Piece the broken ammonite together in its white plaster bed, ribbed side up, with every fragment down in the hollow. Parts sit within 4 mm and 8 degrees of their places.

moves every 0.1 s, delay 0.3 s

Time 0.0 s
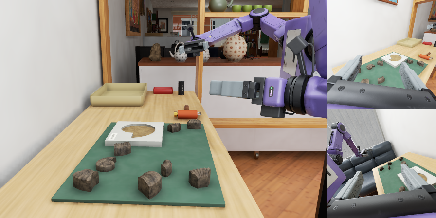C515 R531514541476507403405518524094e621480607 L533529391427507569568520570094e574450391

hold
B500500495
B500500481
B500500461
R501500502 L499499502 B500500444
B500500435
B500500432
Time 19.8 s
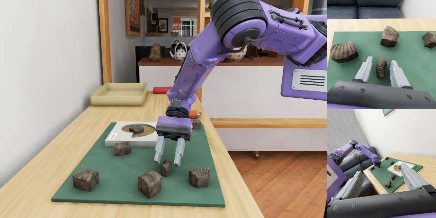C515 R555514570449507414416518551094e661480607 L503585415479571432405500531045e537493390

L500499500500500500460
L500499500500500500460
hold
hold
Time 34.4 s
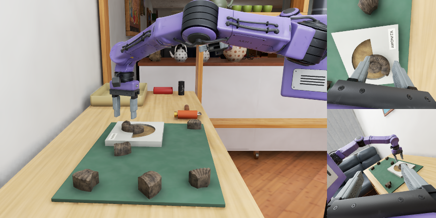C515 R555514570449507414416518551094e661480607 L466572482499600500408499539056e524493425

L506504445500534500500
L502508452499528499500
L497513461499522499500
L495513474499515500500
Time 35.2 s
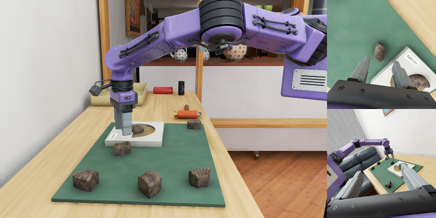C515 R555514570449507414416518551094e661480607 L469575451500600500454500589056e531493401

hold
L500513500
L500525500
L500532500
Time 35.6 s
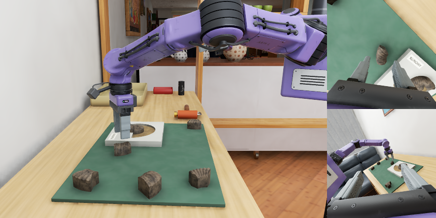C515 R555514570449507414416518551094e661480607 L468577449500600500457500590056e531494401

L500530501
L500521501
hold
hold
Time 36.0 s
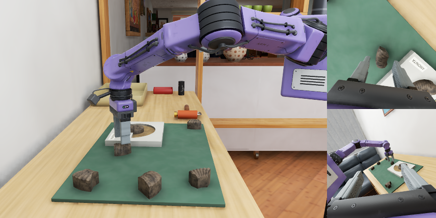C515 R555514570449507414416518551094e661480607 L468582449500600500457500590056e530496402

hold
hold
L500500499500500500460
L500500500500500500460
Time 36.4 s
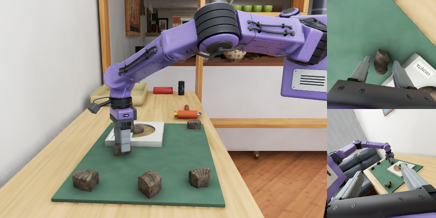C515 R555514570449507414416518551094e661480607 L468587449500600500457500590056e529498403

L500500500500500500464
hold
hold
hold
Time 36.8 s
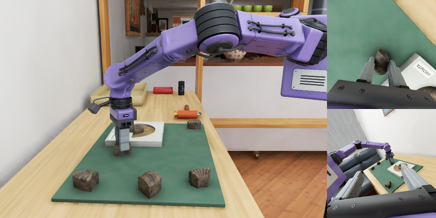C515 R555514570449507414416518551094e661480607 L468587449500600500457500590035e529498403

L500489500
L500477500500501500500
L500462500500505500500
L500451500500512500500
L501449503500524500500
L501452507500536500500
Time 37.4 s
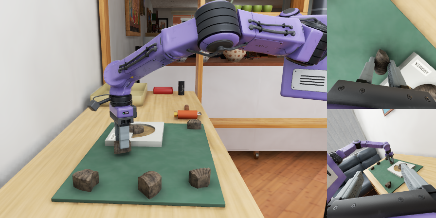C515 R555514570449507414416518551094e661480607 L468584449500600500458500591035e530497403

L502462514500544500500
L502471521500549500500
L502482527500550500500
L502489531500551500500
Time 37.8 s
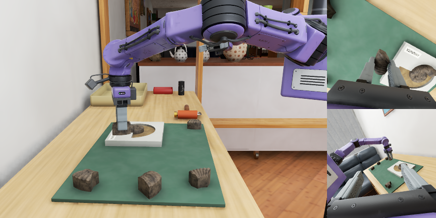C515 R555514570449507414416518551094e661480607 L468569450500600500482500598035e532492400

L502495532500551500500
L502498531500551500500
L502499531500552500500
L502500530500552500500
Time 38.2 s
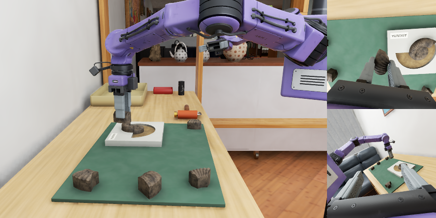C515 R555514570449507414416518551094e661480607 L469563458500600500535500594035e531488404

L502500530500552500500
L502499529500552501500
L503499529500552501500
L503499529500552501500
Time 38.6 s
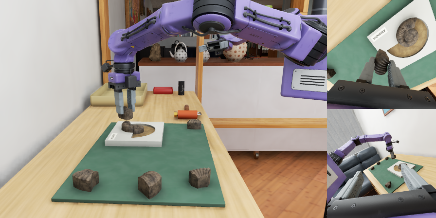C515 R555514570449507414416518551094e661480607 L469563468500600500579500561035e528487411

L502499529500551500500
L502499530500551500500
L502500531500551500500
L503500531500552500500
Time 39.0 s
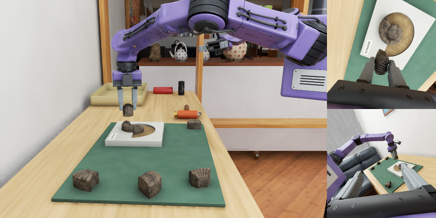C515 R555514570449507414416518551094e661480607 L470563477500600500599500510035e527487417

L503499532500552500500
L503500534500552500500
L502500536500551500500
L503502539500550500500
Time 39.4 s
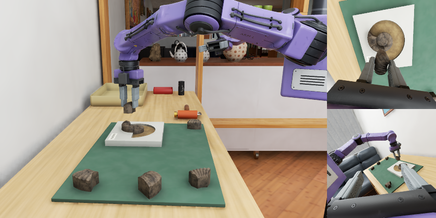C515 R555514570449507414416518551094e661480607 L471563486500600500590500456035e525487425

L503511539500545501500
L503522537500538501500
L502534527500526501500
L501541516
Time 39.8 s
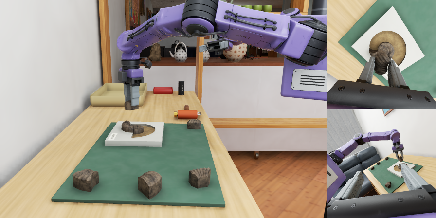C515 R555514570449507414416518551094e661480607 L471563497500600500554500416035e524488434

L500541507
L500535501
L501523500
hold
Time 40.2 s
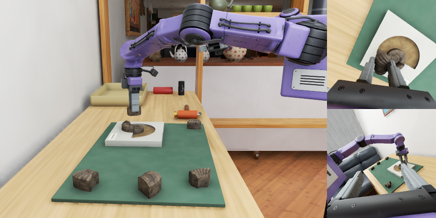C515 R555514571449507414416518551094e661480607 L472573506500600500529500404035e524494444

hold
hold
hold
L500500499
